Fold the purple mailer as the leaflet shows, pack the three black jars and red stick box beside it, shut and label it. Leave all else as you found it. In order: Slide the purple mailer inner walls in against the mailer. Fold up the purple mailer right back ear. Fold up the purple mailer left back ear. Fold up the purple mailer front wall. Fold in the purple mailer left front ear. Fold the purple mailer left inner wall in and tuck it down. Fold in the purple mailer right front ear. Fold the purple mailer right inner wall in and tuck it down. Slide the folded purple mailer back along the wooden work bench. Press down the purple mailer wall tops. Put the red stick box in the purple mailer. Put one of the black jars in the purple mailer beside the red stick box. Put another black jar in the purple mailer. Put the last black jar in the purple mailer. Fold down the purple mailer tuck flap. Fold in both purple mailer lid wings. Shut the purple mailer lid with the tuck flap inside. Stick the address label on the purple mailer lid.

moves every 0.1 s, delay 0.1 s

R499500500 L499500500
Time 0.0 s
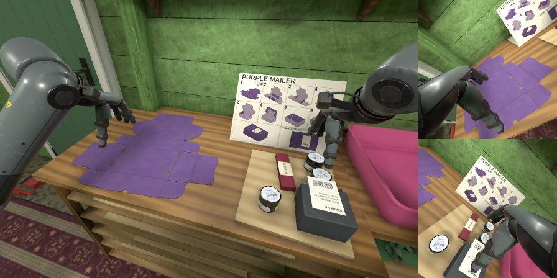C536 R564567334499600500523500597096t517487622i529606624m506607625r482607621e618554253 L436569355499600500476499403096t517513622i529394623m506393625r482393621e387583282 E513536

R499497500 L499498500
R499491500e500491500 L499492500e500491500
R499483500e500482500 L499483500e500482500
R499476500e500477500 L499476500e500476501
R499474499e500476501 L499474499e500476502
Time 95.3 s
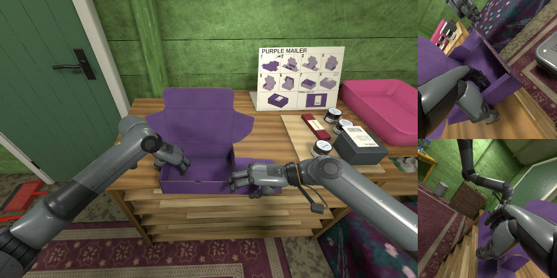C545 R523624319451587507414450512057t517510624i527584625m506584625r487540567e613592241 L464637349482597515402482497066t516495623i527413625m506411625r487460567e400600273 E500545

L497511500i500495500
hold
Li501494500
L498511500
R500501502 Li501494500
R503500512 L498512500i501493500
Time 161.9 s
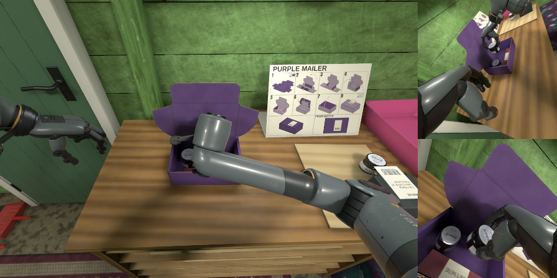C545 R496608358500598520500480598053t517510624i527581625m506580625r487542557e578591292 L418593329500600500423500437048t516486623i527421624m506421625r487460567e381592243 E500545

hold
hold
R499519504
R499537507
R501545505
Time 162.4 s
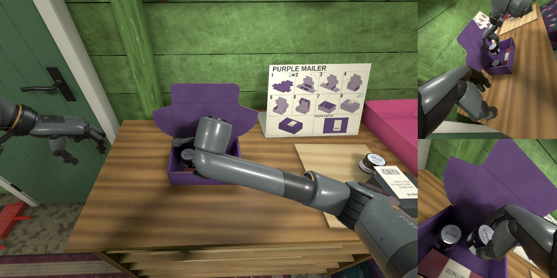C545 R496614359500598520500480598053t517510624i527580625m506580625r487542557e578592291 L418593329500600500423500437048t516486623i527421624m506421625r487460567e381592244 E500545

R501541501e501510491
R500534499e501507493
R500524499
R500513500
hold
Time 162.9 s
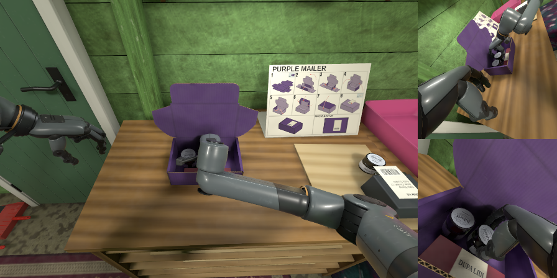C545 R496631360500598521500479598053t517510624i527581625m506580625r487542557e578597287 L418593329500600500423500437048t516486623i527421624m506421625r487460567e381592244 E500545

hold
hold
R500501500
hold
hold
hold
R500500500
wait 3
Ri499491499r500501499
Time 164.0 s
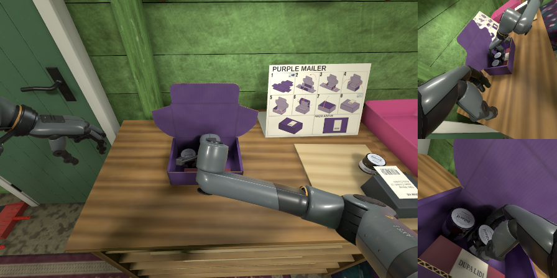C545 R496631360500598520500480598053t517510624i527581625m506580625r486542557e578597287 L418593329500600500423500437048t516486623i527421624m506421625r487460567e381592244 E500545

R500502500t501508500i500496500m500496500
R501503500t500499500i500501500m500500501r500499500
R501504500m500501500r500499501
Rt500498500i500501500m500501500
R500502500500500499500t500498500i500502500m500502499
Rt500497500i500503500m500503500
Rt500496500i501506500m500506500r500499504
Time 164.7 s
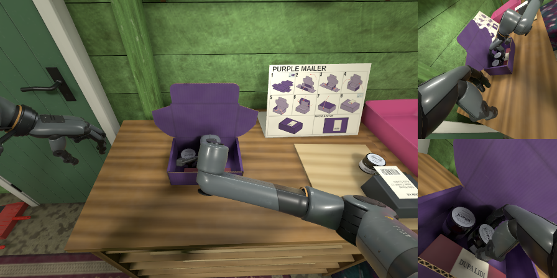C545 R496632360500598520500480598058t517508624i527583625m506582625r487542557e578597287 L418593329500600500423500437048t516486623i527421624m506421625r487460567e381592244 E500545

Rt500498500i500504500m500505500r500499505
Rr500499505
Rr500499505
Rr500499504
Rr500500503
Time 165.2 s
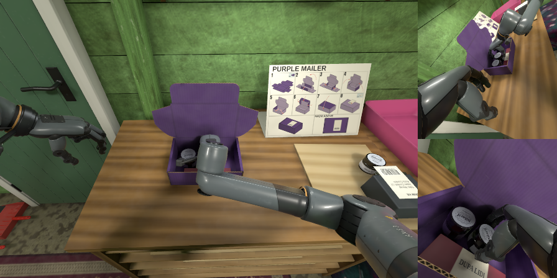C545 R496631360501598520500480598066t517505624i527588625m506588625r487541562e578597287 L418593329500600500423500437048t516486623i527421624m506421625r487460567e381592244 E500545

R500496499r500500502
R500488499
R501475499
R502462498
R514461497e512488504
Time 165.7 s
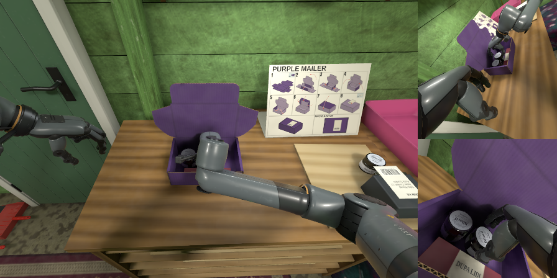C545 R496626359500598520500480598066t517505624i527588625m506588625r487540567e578596287 L418593329500600500423500437048t516486623i527421624m506421625r487460567e381592243 E500545

R533470496500501500500e527488495
R552482495e542490481
R567490494e553489468
R574493494e556484459
R575494494e554478454
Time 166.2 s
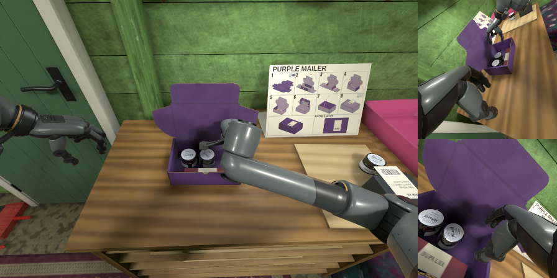C545 R517612357500598521501479598066t517505624i527588625m506588625r487540567e595591281 L418593329500600500423500437048t516486623i527421624m506421625r487460567e381592243 E500545

R574495494500501500500e548472452
R574496494500503500500
R574496495500508500500
R573498496499513500500
R571501498499519500500
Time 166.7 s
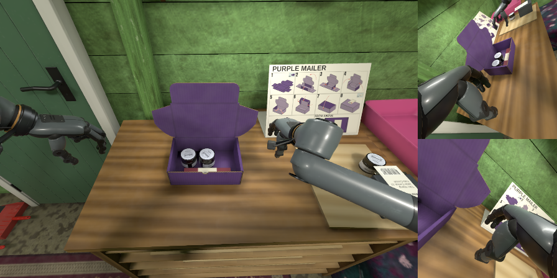C545 R557609354501598521506479598066t517505624i527588625m506588625r487540567e619576255 L418593329500600500423500437048t516486623i527421624m506421625r487460567e381592244 E500545

R571503499500525499500e509483477
R570505500500529499500e505489486
R570505500500531499500
R570506500500532499500
R571506501500533499500
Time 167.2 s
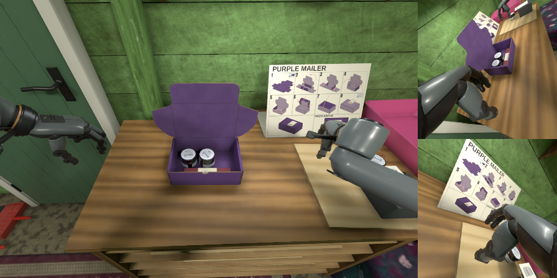C545 R591610353509598518543480588066t517505624i527588625m506588625r487540567e623567243 L418593329500600500423500437048t516486623i527421624m506421625r487460567e381592244 E500545

R571506501500532500500e497507508
R571506501500532500500e497506511
R571506500500533499500e495508517
R570506500500532499500e493510521
R552505500500524499500
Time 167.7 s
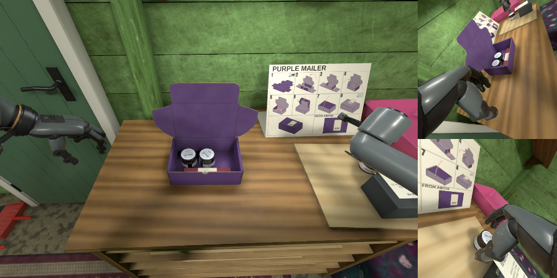C545 R633613352518598509587480544066t517505624i527588625m506588625r487540567e622570247 L418593329500600500423500437048t516486623i527421624m506421625r487460567e381592244 E500545

R523504500500512499500
hold
hold
R499500500
hold
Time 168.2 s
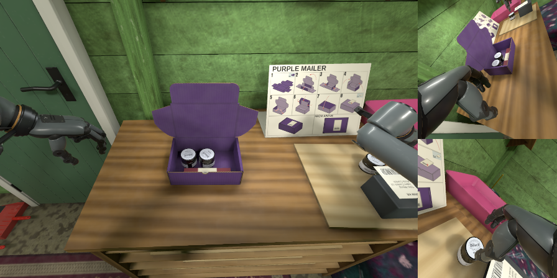C545 R647614352520598505595479524066t517505624i527588625m506588625r487540567e620573252 L418593329500600500423500437048t516486623i527421624m506421625r487460567e381592244 E500545

hold
R500501501
hold
hold
R500503500i500501500
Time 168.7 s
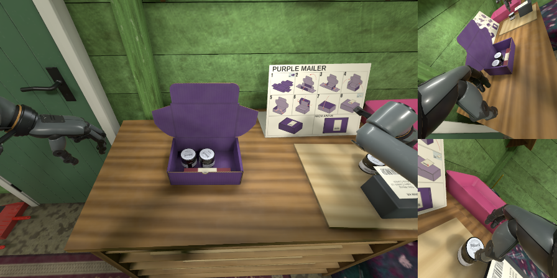C545 R646615352520598505595479524066t517505624i527588625m506588625r487540567e620573252 L418593329500600500423500437048t516486623i527421624m506421625r487460567e381592244 E500545

R498517497t500496500i500505500m500504500
R496531495
R497535496m500504500
R499529498
R499518499t500499500
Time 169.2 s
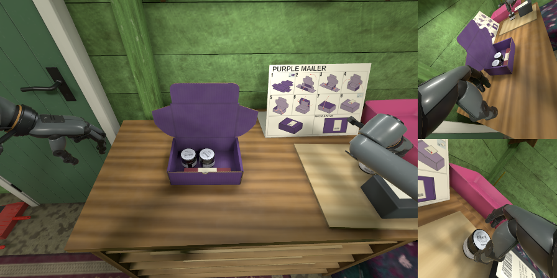C545 R645625351520598505595479524074t517502624i528592625m506592625r487540567e619577251 L418593329500600500423500437048t516486623i527421624m506421625r487460567e381592244 E500545

R500506500
hold
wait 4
R500499499
hold
hold
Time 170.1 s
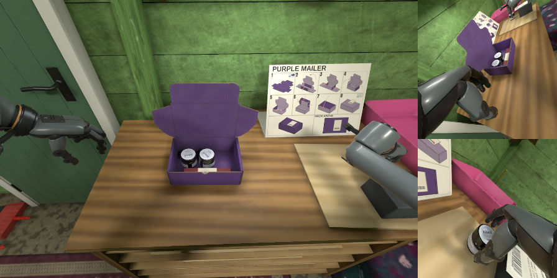C545 R645629350520598505595479524076t517500624i528592625m506593625r487540567e618579251 L418593329500600500423500437048t516486623i527421624m506421625r487460567e381592244 E500545

hold
Rt500505500i500495500m500495500
hold
Rt500505500i500495500m500495500
Rt500505500i500495500m500495500
Rt500505500i500495500m500495500
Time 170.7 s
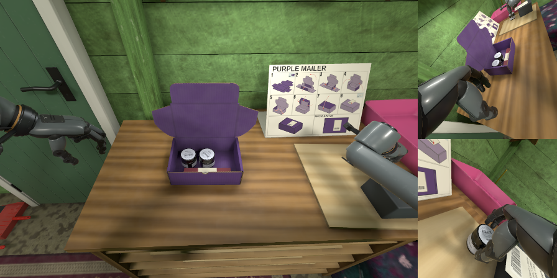C545 R645629350520598505595479524065t517505624i527587625m506588625r487540567e618579251 L418593329500600500423500437048t516486623i527421624m506421625r487460567e381592244 E500545

Rt500505500i500495500m500495500
Rt500504500i500495500m500495500
Rt500499500i500499500m500495500
Rt500502500i500499500m500499500
Rt501510500i500496500m500497499r500500498
Rt501518499i500493500m500495499r500500497
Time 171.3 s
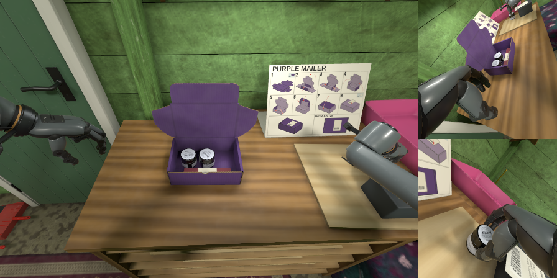C545 R645629350520598505595479524057t517508624i527583625m506582625r487540567e618579251 L418593329500600500423500437048t516486623i527421624m506421625r487460567e381592244 E500545

Rt501519498i499492499m500492498
Rt501518498i499490499m500491498r500500497
Rt501518498r500500497
Rr500500497
Rr500500497
hold
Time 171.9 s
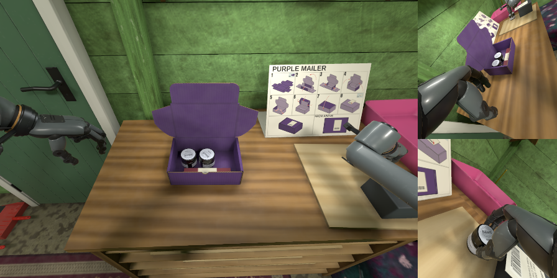C545 R645629350520598505595479524054t517511624i527582625m506581624r487540562e618579251 L418593329500600500423500437048t516486623i527421624m506421625r487460567e381592244 E500545

Rr500501497
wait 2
Rr500501499
hold
R500492500
R499478500
R499464500e506483499
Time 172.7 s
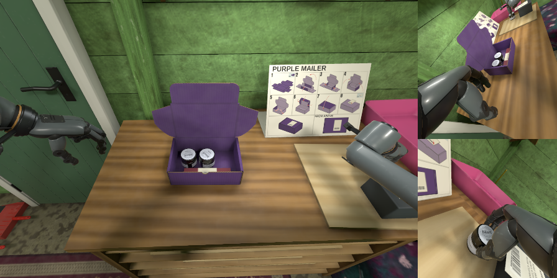C545 R645628350520598505595479524054t517511624i527582625m506581624r487542557e618579251 L418593329500600500423500437048t516486623i527421624m506421625r487460567e381592244 E500545

R499455500e507479500
R496453500500498500500
R488459500500494500500
R474469500499488500500
R458481500499481500500
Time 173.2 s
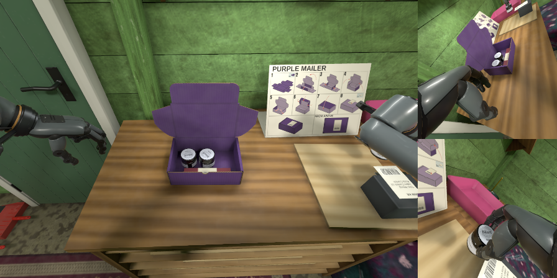C545 R643606351520598506594479528054t517511624i527582625m506581624r487542557e622569250 L418593329500600500423500437048t516486623i527421624m506421625r487460567e381592243 E500545

R443491500500474500500e505490485
R433498501500469500500e504491486
R429501501500467500500e502496490
R427502501499466501500e501498494
R428503501499466501500e500500499
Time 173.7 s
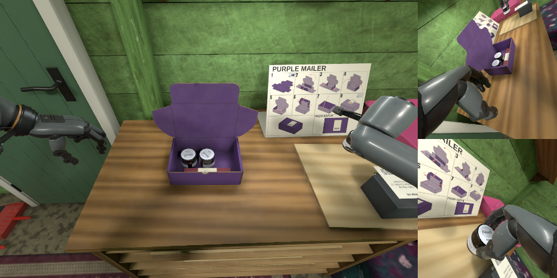C545 R616601351517598514574479564054t517511624i527582625m506581624r487542557e624565244 L418593329500600500423500437048t516486623i527421624m506421625r487460567e381592244 E500545

R427502502500466501500e499502504
R428503502500468501500e497507511
R430503503500472501500e495512517
R430504503500477501500e490519526
R432505504500483501500e485524533
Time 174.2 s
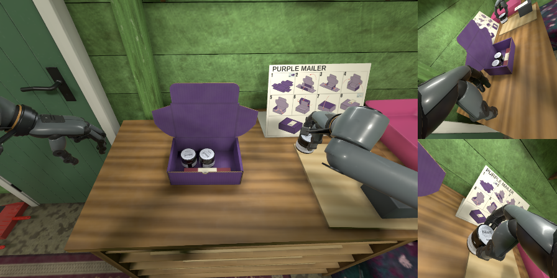C545 R574602353505598520520479596054t517511624i527582625m506581624r487542557e623568248 L418593329500600500423500437048t516486623i527421624m506421625r487460567e381592244 E500545

R433507505500488501500e479527539
R435507505500493501500
R437507505500496501500
R437508505
R437508505
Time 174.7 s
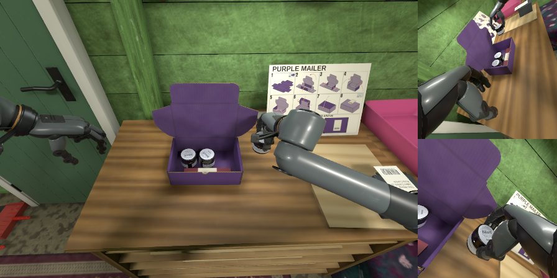C545 R539605355500598520501480598054t517511624i527582625m506581624r487542557e610582268 L418593329500600500423500437048t516486623i527421624m506421625r487460567e381592243 E500545

R437508505e455515539
R451506504
R477503502
hold
hold
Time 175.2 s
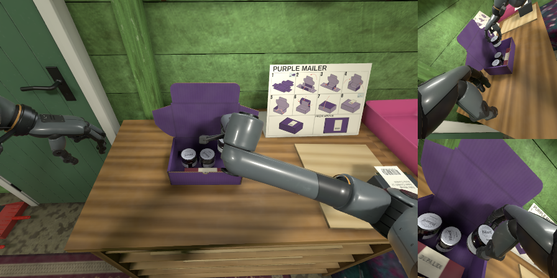C545 R513608358501598520501480598054t517511624i527582625m506581624r487542557e592589285 L418593329500600500423500437048t516486623i527421624m506421625r487460567e381592243 E500545

hold
R500500500
R499503501
R500519503
R501536506
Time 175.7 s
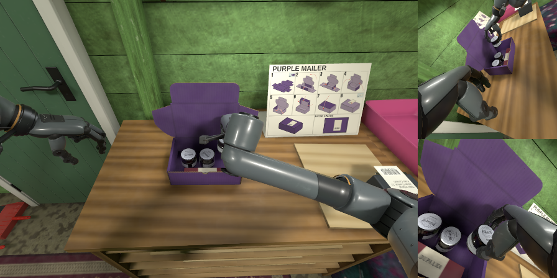C545 R513608358500598520501480598054t517511624i527582625m506581624r487542557e592589285 L418593329500600500423500437048t516486623i527421624m506421625r487460567e381592244 E500545

R501543505
R501541502e500509491
R500534499
R500525499
R500514499
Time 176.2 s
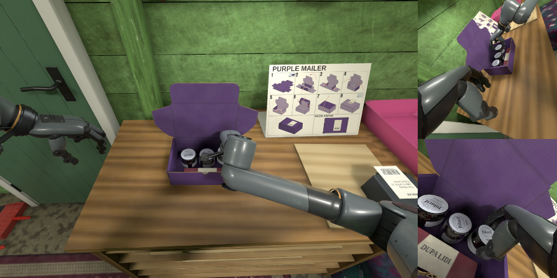C545 R513628360500598520501480598054t517511624i527582625m506581624r487542557e591594280 L418593329500600500423500437048t516486623i527421624m506421625r487460567e381592243 E500545

hold
hold
R501504500500500499500
hold
hold
R500500500500500500500
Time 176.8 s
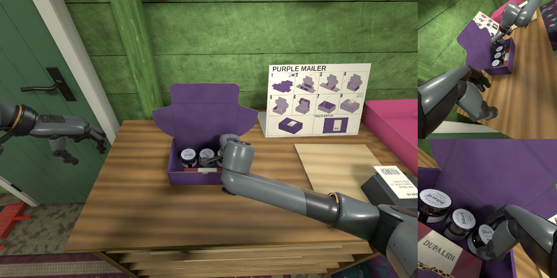C545 R513631360500598521501479598054t516511624i527582625m506582624r487542557e591596280 L418593329500600500423500437048t516486623i527421624m506421625r487460567e381592244 E500545

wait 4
R500500500
hold
hold
hold
R500502500t502514499i500493500m500494500r500501499 L501501508499494493500t500497500i500503500m500503500
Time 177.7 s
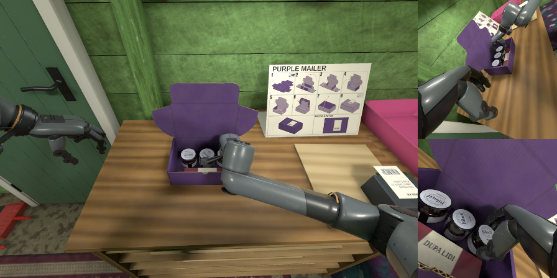C545 R513630360500598521501479598054t516511624i527582625m506581624r487542557e591596280 L418593329500600500423500437048t516486623i527421624m506421625r487460567e381592244 E500545

R501504500t501505500i500498500m500498500r500501500 L503502517497488485500t500495500i500505500m500505500
Rt500499500i500501500m500501500r500499500 L503503520497486482500m500505500
Rt500498500i500501500r500499501 L503504520497486482500t500496500i500504500m500504500
R500497500t500498500i500501500m500501500 L503504520497486483500i500501500m500502499r500500499
R500487499t500498500i500502500m500502500 L503503519497486483500t500499500i500501500m500501500
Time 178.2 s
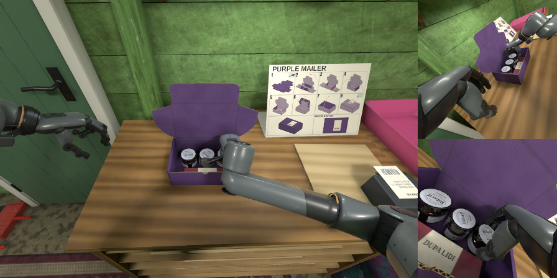C545 R513631360500598521501479598058t516509624i527584625m506583625r487542557e591596279 L420594337524597498438514423038t516481623i526426624m506426625r487460567e385597246 E500545

R500471499t500495500i500504500m500505500r500500501 L503503519497486482500t500498500m500502500
R498459498t500496500r500499505 L503503519497486482500t501492499i500504500m500504499r500499498
R492452496501500500500t500498500r500498506e496486515 L503504519497486483500t500499500i500500501m500501500r500500501
R486450494502500500500i500501500r500499506e491486519 L503505518498486483500i500500501m500498500r500500501
R479448492503501500500r500500504e484488522 L503505518497485483500i500499500
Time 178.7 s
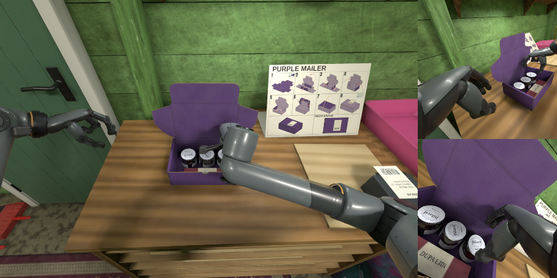C545 R511615359500598522501478598066t516505624i527588625m506588625r487541562e591592283 L423595348554584502466524409030t517476623i526428625m506430624r487460565e391603248 E500545

R474449490504500500500r500500503e477488524 L504504518497485483500
R471448490505500500500e473486525 L504504518497486482500
R474447492505500500500e472483525 L504505518497486482500
R481444495505500500500e476479523 L504505518497486483500
R489443500505500500500e481476520 L505505518497485483500
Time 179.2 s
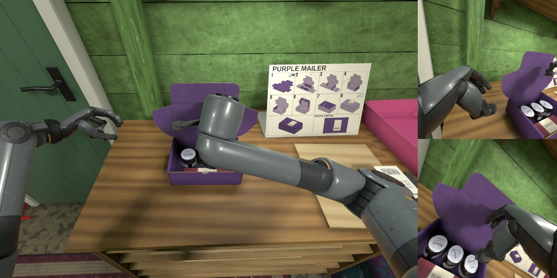C545 R500590355500596528501472596066t516505624i527588625m506588625r487540566e579584296 L425596357574566513496524403035t517479623i526427625m506427624r487460567e399611248 E500545

R496445505505500500500e485476516 L506504518497485483500
R499449510504500500500e488475514 L506505518497486483500
R501463523503500500500e492477511 L505505518497486483500
R500479537502500500500 L506505518497486483500
R501490547 L507505518497485482500
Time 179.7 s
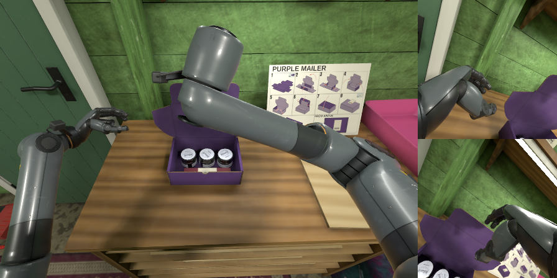C545 R496560360500593536501464593066t516505624i527588625m506588625r487540566e572571305 L428597369586539533531512406035t517479623i526427625m506427624r487460567e411617248 E500545

R501495547501500500500 L507504517498486483500
R501499531 L505503510499492490500
R501500511 L502501503499497497500
hold
hold
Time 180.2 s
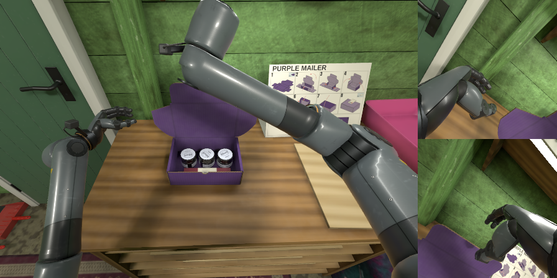C545 R496557377501593537501463593066t516505624i527588625m506588625r487540566e568567306 L431598375585521548549500413035t517479623i526427625m506427624r487460567e422621249 E500545

L500500500
hold
R500502501
L500500501
hold
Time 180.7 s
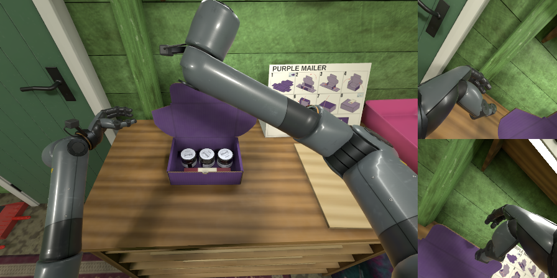C545 R496557377501593538501462593066t516505624i527588625m506588625r487540566e569567306 L431598375585521548549500413035t517479623i526427625m506427624r487460567e422621249 E500545

hold
hold
R500505499501500500500t500504500i500495500m500495500
R499510498503500500500
R499512497503500500500t500504500m500495500
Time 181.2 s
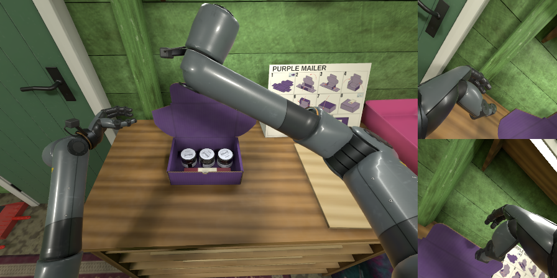C545 R496558377501592538501462592065t516506624i527587625m506587625r487540566e569568306 L431598376585521548549500413035t517479623i526427625m506427624r487460567e422621250 E500545

R500512498503500500500t500504500i500495500m500495500
R500514499t500504500i500495500m500495500
R499516499502500500500t500504500i500495500m500495500
R499517498503500500500t500504500i500495500m500495500e507507495
R500517499503500500500t500504500i500495500m500495500
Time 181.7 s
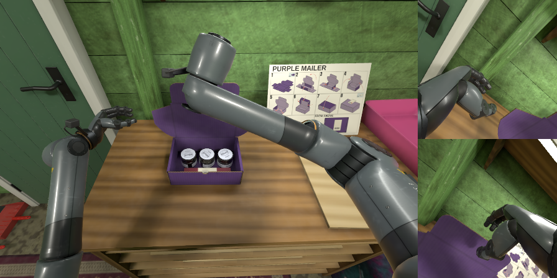C545 R496565377501591542501458591050t516512624i526579625m506579625r487540566e571572304 L431598376585521548549500413035t517479623i526427625m506427624r487460567e422621250 E500545

R500512499t500504500i500495500m500495500
R501507500t500504500i500495500m500495500
Rt500504500i499495500m500495500
R500501500t500505500i499495500m500495500
Rt500505500i499495500m500495500
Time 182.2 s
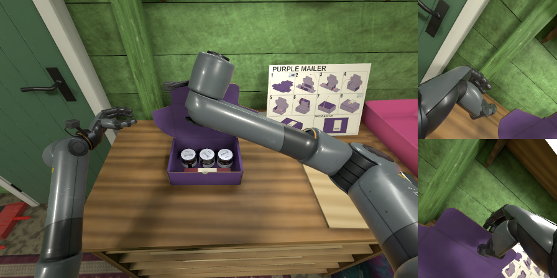C545 R496570376501589545501455589035t517518624i526571625m506570625r487540566e573575303 L431598376585521548549500413035t517479623i526427625m506427624r487460567e422621250 E500545

Rt500505500i499494500m500495500
Rt500505500i499494500m500495500
Rt500505500i499494500m500495500
Rt500505500i499494500m500495500
Rt500505500i499494500m500495500
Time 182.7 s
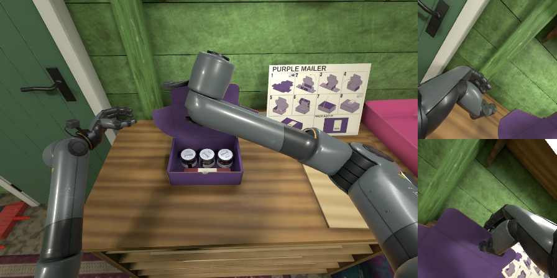C545 R496570376501589545501455589020t517525624i525562625m506563625r487540566e573575303 L431598376585521548549500413035t517479623i526427625m506427624r487460567e422621250 E500545

Rt500506500i499494500m500494500
R500500499501500500500t500506500i499494500m500494500
R500501498504500500500t500506500i499494500m500494500
R500502495507500500500t500506500m500495500
R500503492510500500500t500504500i500497499
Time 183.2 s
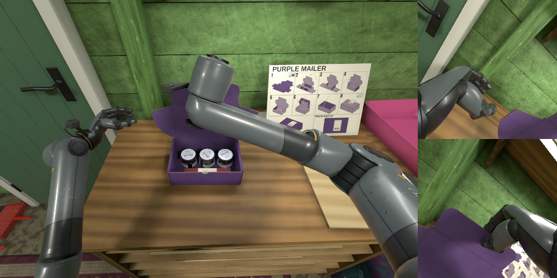C545 R496570376501588547501453588005t517533624i524554626m506555625r487540566e574575302 L431598376585521548549500413035t517479623i526427625m506427624r487460567e423621250 E500545

R501504490512500500500t501508497i499492497m500497498
R500506490514500500500t502516494i499488495m500494496r500500497
R500507490515500500500t503521491i499486494m500491494 L500501500
R500508489515499500500i499488495r500500497
R500509489514499499500t503520493r500500497e511507492
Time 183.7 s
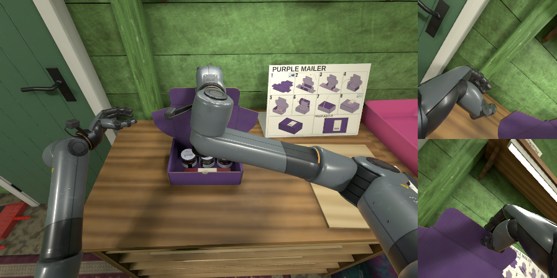C545 R496571372501575566501434575000t517535623i524552625m506552624r487540564e578580299 L431598376585521548549500413035t517479623i526427625m506427624r487460567e422621250 E500545

R500512489514500499500r500500497e509506493
R500514490513500500500t503519493r500500497
R500517491512500500500
R500519493511500499500r500501497
R500520494509500499500
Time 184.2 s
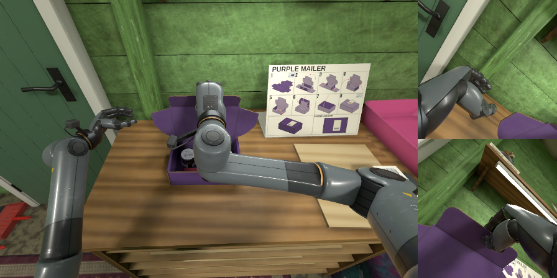C545 R496574365500555584501416555000t516538622i524552625m506553624r487540560e582584295 L431598376585521548549500413035t517479623i526427625m506427624r487460567e422621250 E500545

R500521495507500499500
R500521497506500500500t503515495i499487495m500490495r500501499
R500521498504500500500
R500515499502500500500
R500508501t503518493i499489495m500492496r500501499
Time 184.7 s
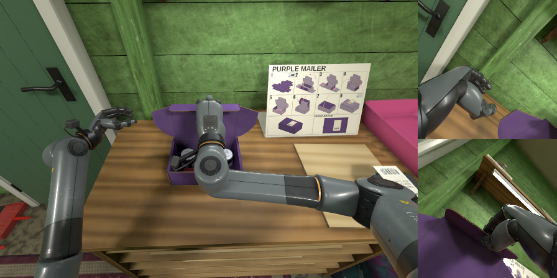C545 R496581362501544590501410544000t517537623i524551625m506551623r487542557e584588291 L431598376585521548549500413035t517479623i526427625m506427624r487460567e422621250 E500545

hold
Rm500494497
Rt502514495i499492497m500495498
R500505501t501505498i500497499m500498499
R500506500t500499500i500501500m500501500
R500507500t500498500
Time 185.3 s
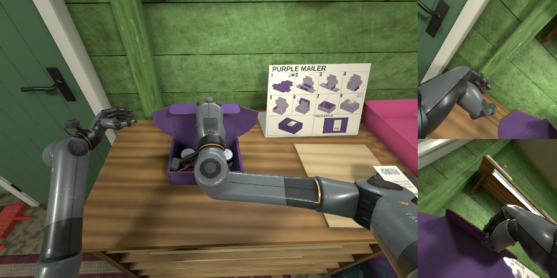C545 R496581362500543590501410543000t517536623i524552625m506551623r486543556e584588291 L431598376585521548549500413035t517479623i526427625m506427624r487460567e422621250 E500545

R500507500t500498500i500501500m500502500
R500506500t500498500i500501500m500502500
R499507500t500495500i501506499m500507500r500499502e500498501
R499509500t500490500i502517500m500514500r500499505
R500512499t500490500i502517498m500517500r500499505
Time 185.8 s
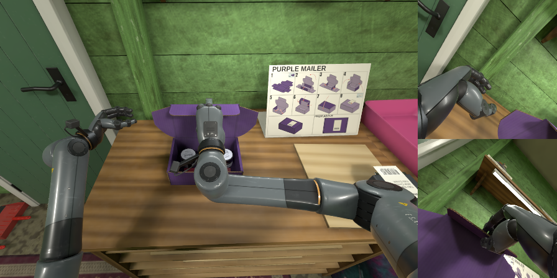C545 R495584360501544590501410544010t516531623i525559625m506558624r487542557e584589291 L431598376585521548549500413035t517479623i526427625m506427624r487460567e422621250 E500545

R500514498498500500500t500494500i501515497m500515500r500499505
R500515499i501508497m500509500r500499505
R500517500498500499500i500503499r500499505
R500518501497500499500i500499501m500499501
R500517503496500500500i500496501m500495501
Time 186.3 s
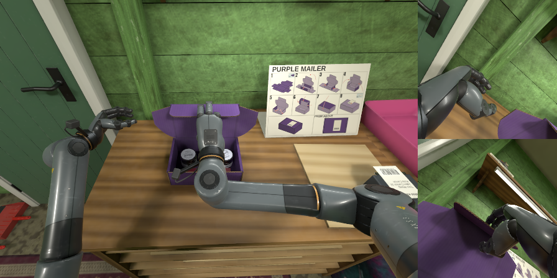C545 R496589359501545589501411545038t516524623i527579622m506579624r487540565e584591289 L431598376585521548549500413035t517479623i526427625m506427624r487460567e422621250 E500545

R500517505496500500500i499494501m500493500
R500517507495500500500i499493501m500491500
R500516508495500500500i499493501m500490500e499500501
R500511506496500500500i499494500m500489499
Ri500497500m500490498
